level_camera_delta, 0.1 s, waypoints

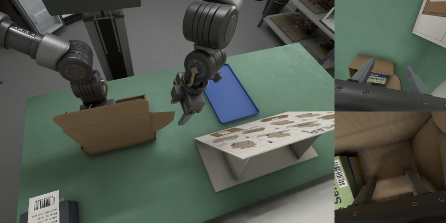R -195 613 268, 7 97 -24, -97 0 -26, 70. L 56 491 282, -20 98 -6, 26 0 -96, 71. Base. Camera 629, 4 87 49, 100 -4 0

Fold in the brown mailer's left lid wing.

R500511500501500501501 L500502496500500500500 B500500500
